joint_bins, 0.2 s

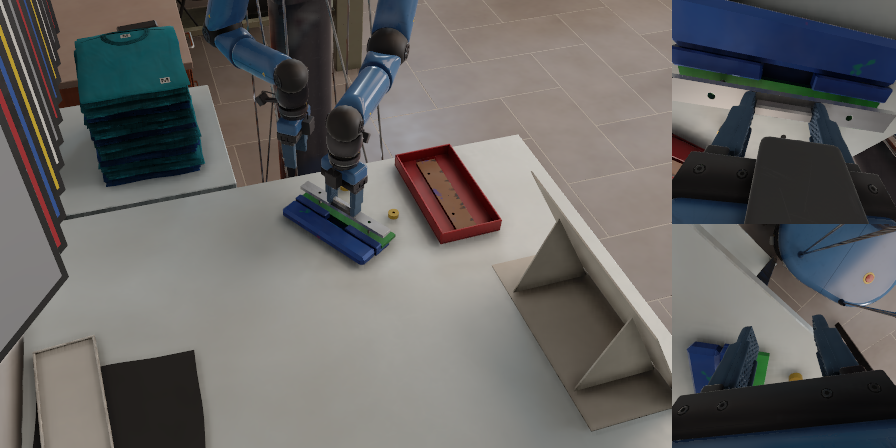R joints -5 -35 138 0 -103 -35, 220 -203 72, 0 1 -100, -64 77 0, 58. L joints -50 29 69 0 -98 -22, 420 -186 64, 0 0 -100, -95 -32 0, 59. Torso joints 677. Camera 1445 -810 1186, -61 36 -70, 51 86 0

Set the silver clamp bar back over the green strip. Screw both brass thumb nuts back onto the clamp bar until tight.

129 128 128 128 128 128 158 128 128 127 128 129 128 132 128
